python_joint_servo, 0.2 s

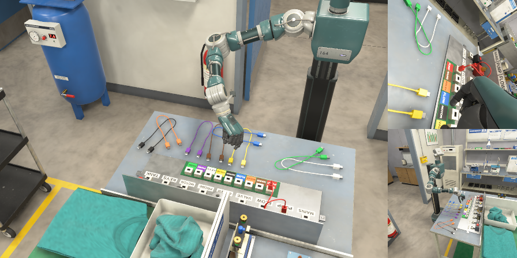R joints 40 69 -47 93 95 -58 -63, 528 -319 924, 19 -14 -97, 34 94 -7, 22, tips 15 22 124, 15 72 125, 6 44 74, -10 40 66, -21 39 59. Torso joints 749. Base. Camera 1562 -64 2003, -68 -27 -68, -33 94 -5
arm.servo_j([0.706, 1.196, -0.827, 1.630, 1.658, -1.007, -1.098])
arm.gripper.move(0.022)
arm.move_thumb(0.015, 0.022, 0.124)
arm.move_index(0.015, 0.072, 0.125)
arm.move_middle(0.006, 0.044, 0.074)
arm.move_ring(-0.010, 0.040, 0.066)
arm.move_little(-0.021, 0.039, 0.059)
torso.move(0.749)
base.move(0.000, 0.000, 0.000)

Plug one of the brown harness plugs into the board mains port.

arm.servo_j([0.479, 1.297, -0.740, 1.646, 1.906, -0.790, -1.632])
arm.gripper.move(0.021)
arm.move_thumb(0.015, 0.021, 0.124)
